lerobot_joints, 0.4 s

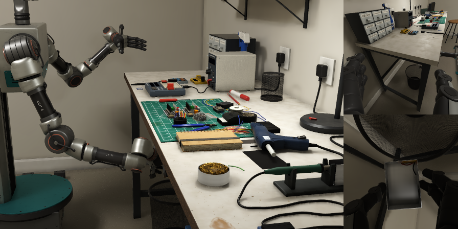R joints 15 5 10 62 -126 54 -6, 666 -211 420, 60 52 -61, -78 57 -27, 59, tips 0 -36 145, 23 48 147, 0 41 147, -23 103 129. L joints 27 40 13 98 -80 83 -145, 566 327 899, 49 -83 -27, -87 -46 -17, 126, tips 0 76 145, 23 -74 147, 0 -74 147, -23 -74 147. Torso joints 443. Base. Camera 336 -1964 1163, 18 95 -27, 98 -19 1
{"right_j1.pos": 15.4, "right_j2.pos": 5.5, "right_j3.pos": 10.4, "right_j4.pos": 61.9, "right_j5.pos": -125.9, "right_j6.pos": 53.8, "right_j7.pos": -6.1, "right_grip.pos": 47, "right_thumb_x.pos": 0.0, "right_thumb_y.pos": -35.7, "right_thumb_z.pos": 145.2, "right_index_x.pos": 23.0, "right_index_y.pos": 48.3, "right_index_z.pos": 146.9, "right_middle_x.pos": 0.0, "right_middle_y.pos": 41.4, "right_middle_z.pos": 146.8, "right_ring_x.pos": -23.0, "right_ring_y.pos": 102.9, "right_ring_z.pos": 128.6, "left_j1.pos": 26.5, "left_j2.pos": 39.9, "left_j3.pos": 13.1, "left_j4.pos": 97.7, "left_j5.pos": -80.3, "left_j6.pos": 83.0, "left_j7.pos": -144.6, "left_grip.pos": 100, "left_thumb_x.pos": 0.0, "left_thumb_y.pos": 75.8, "left_thumb_z.pos": 144.9, "left_index_x.pos": 23.0, "left_index_y.pos": -74.1, "left_index_z.pos": 146.5, "left_middle_x.pos": 0.0, "left_middle_y.pos": -74.1, "left_middle_z.pos": 146.5, "left_ring_x.pos": -23.0, "left_ring_y.pos": -74.1, "left_ring_z.pos": 146.5, "t1.pos": 442.5, "forward.pos": 0.0, "left.pos": 0.0, "turn_left.pos": 0.0}

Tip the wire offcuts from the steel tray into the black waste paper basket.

{"right_j1.pos": 15.8, "right_j2.pos": -2.4, "right_j3.pos": 21.8, "right_j4.pos": 49.6, "right_j5.pos": -97.6, "right_j6.pos": 51.8, "right_j7.pos": -32.2, "right_grip.pos": 35, "right_thumb_x.pos": 0.0, "right_thumb_y.pos": -29.1, "right_thumb_z.pos": 143.9, "right_index_x.pos": 23.0, "right_index_y.pos": 48.7, "right_index_z.pos": 146.9, "right_middle_x.pos": 0.0, "right_middle_y.pos": 31.3, "right_middle_z.pos": 145.9, "right_ring_x.pos": -23.0, "right_ring_y.pos": 102.3, "right_ring_z.pos": 129.0, "left_j1.pos": 26.5, "left_j2.pos": 39.8, "left_j3.pos": 13.1, "left_j4.pos": 97.7, "left_j5.pos": -80.3, "left_j6.pos": 83.0, "left_j7.pos": -144.6, "left_grip.pos": 100, "left_thumb_x.pos": 0.0, "left_thumb_y.pos": 75.8, "left_thumb_z.pos": 144.8, "left_index_x.pos": 23.0, "left_index_y.pos": -74.1, "left_index_z.pos": 146.5, "left_middle_x.pos": 0.0, "left_middle_y.pos": -74.1, "left_middle_z.pos": 146.5, "left_ring_x.pos": -23.0, "left_ring_y.pos": -74.1, "left_ring_z.pos": 146.5, "t1.pos": 442.5, "forward.pos": 0.0, "left.pos": -0.1, "turn_left.pos": 0.0}
